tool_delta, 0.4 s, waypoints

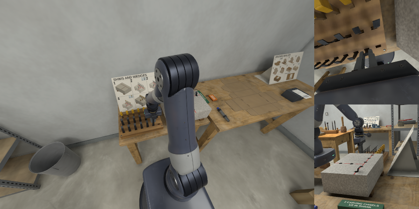R -29 644 433, -1 100 0, 97 0 26, 14. Base. Camera 699, 0 74 68, 100 0 0

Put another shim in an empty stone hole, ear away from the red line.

R508517424500500500486 B500500500
